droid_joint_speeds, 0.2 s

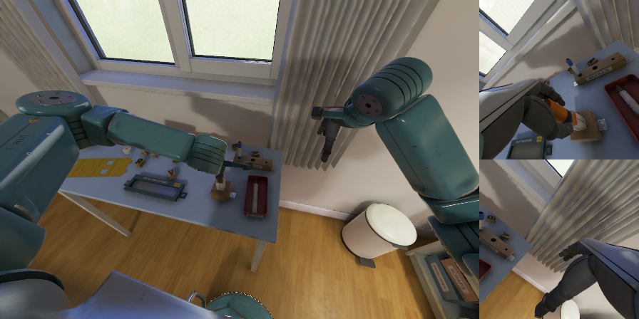R joints 73 19 -45 105 33 -109 50, 565 -107 247, 0 0 -100, 100 0 0, 96, tips 15 -12 123, 21 106 124, 4 106 125. L joints 98 42 -103 128 46 -96 116, 467 183 123, 0 0 -100, -89 -46 0, 37, tips 15 -21 124, 24 -73 126, 7 -73 125. Torso joints 252. Base. Camera 167 23 546, 66 20 -73, 29 -96 0

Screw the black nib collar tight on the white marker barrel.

[0.00, 0.00, 0.00, 0.00, 0.00, 0.00, 0.00, 0.00, 0.000, 0.000, 0.000, 0.000, 0.000, 0.000, 0.000, 0.000, 0.000, 0.00, 0.01, 0.00, 0.00, 0.01, 0.03, -0.04, 0.73, 0.001, -0.034, 0.000, 0.000, 0.043, 0.000, 0.000, 0.035, 0.000, 0.000, 0.000, 0.000, 0.00]
